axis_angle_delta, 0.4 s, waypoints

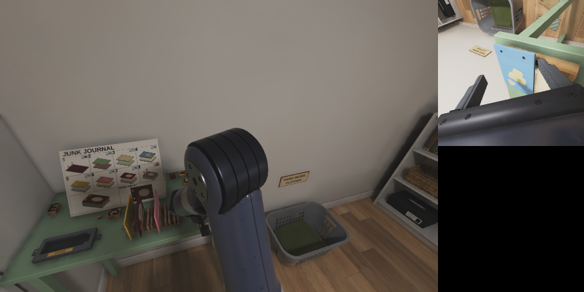R 451 -56 103, 23 -62 -75, -7 76 -65, 91. Base. Camera 23 119 696, 78 -33 -53, -39 -92 0

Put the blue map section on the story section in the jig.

position: 3.1 -3.8 -1.5; rotation: 0.93 0.22 -0.30 33.5; gripper: 11.0
base: 0.0 -0.1 0.0
